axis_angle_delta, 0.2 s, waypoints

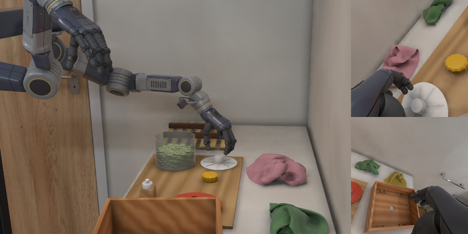R 563 -111 445, 0 0 -100, 100 0 0, 96, tips 15 -12 123, 21 106 124, 4 106 125, -13 107 122, -28 104 102. L 606 443 66, -1 -1 -100, -100 0 1, 55, tips 15 -12 124, 24 -82 125, 6 -82 125, -10 -40 66, -21 -39 60. Base. Camera 1324 -930 639, -52 81 -28, 85 53 -3

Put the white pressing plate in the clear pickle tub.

right position: 0.0 0.0 0.1; rotation: 0.65 -0.49 0.58 0.1
left position: 0.1 0.3 -0.8; rotation: 0.54 -0.78 0.31 0.4; gripper: 5.6; thumb: 0.0 0.1 0.0; index: 0.0 -0.1 0.0; middle: 0.1 -0.1 0.0; ring: 0.0 0.0 0.0; little: 0.0 0.0 0.1
base: 0.0 0.0 0.0
